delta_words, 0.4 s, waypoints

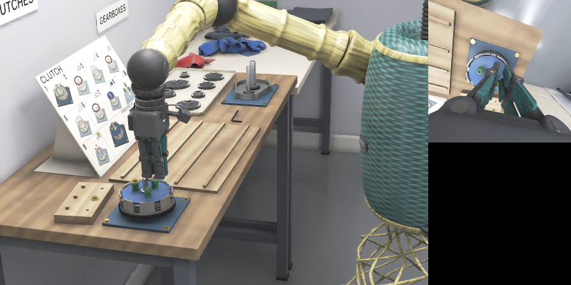R -154 666 1430, -1 100 0, -28 0 -96, 8. Base. Camera 793, -1 39 92, 100 3 0

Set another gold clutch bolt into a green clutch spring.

R down 4 tipaway 0 close 8 B500500500
